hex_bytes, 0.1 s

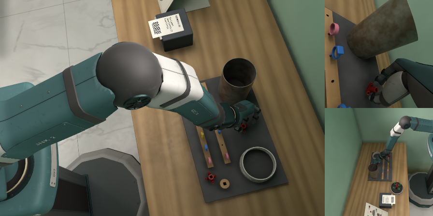R 189 906 282, 25 93 -26, 73 -1 68, 22, tips 15 27 125, 22 54 125, 4 74 125. Base. Camera 945, -8 93 36, 100 8 0

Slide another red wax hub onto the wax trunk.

7EC8027CC800800800ED4800800800800800800800800800800800800
